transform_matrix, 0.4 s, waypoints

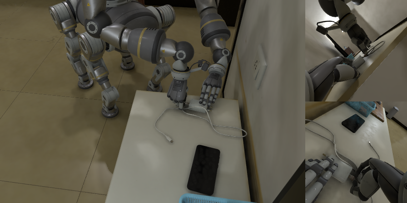R 641 -81 9, -9 34 -94, 47 -82 -34, 0, tips 13 29 91, 17 46 91, 5 38 53, -8 36 47, -18 35 43. L 667 3 -7, 28 -47 -84, -43 72 -55, 34, tips 21 -59 83, 17 -105 96, 3 -108 98, -13 -93 101, -24 -87 86. Camera 1138 -594 704, -58 43 -70, 60 80 0
right matrix: 0.880 0.467 -0.089 0.641 0.468 -0.817 0.338 -0.081 0.086 -0.339 -0.937 0.009; gripper: 0.000; thumb: 0.013 0.029 0.091; index: 0.017 0.046 0.091; middle: 0.005 0.038 0.053; ring: -0.008 0.036 0.047; little: -0.018 0.035 0.043
left matrix: -0.862 -0.425 0.276 0.667 -0.507 0.719 -0.475 0.003 0.004 -0.549 -0.836 -0.007; gripper: 0.034; thumb: 0.021 -0.059 0.083; index: 0.017 -0.105 0.096; middle: 0.003 -0.108 0.098; ring: -0.013 -0.093 0.101; little: -0.024 -0.087 0.086

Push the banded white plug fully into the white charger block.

right matrix: 0.880 0.466 -0.093 0.644 0.468 -0.817 0.338 -0.079 0.082 -0.341 -0.937 0.007; thumb: 0.016 0.041 0.085; index: 0.018 0.036 0.086; ring: -0.008 0.036 0.048; little: -0.018 0.034 0.044
left matrix: -0.866 -0.440 0.237 0.661 -0.500 0.757 -0.422 0.007 0.006 -0.484 -0.875 -0.033; gripper: 0.019; thumb: 0.020 -0.048 0.091; index: 0.018 -0.089 0.104; middle: 0.004 -0.090 0.105; ring: -0.011 -0.090 0.102; little: -0.024 -0.088 0.086
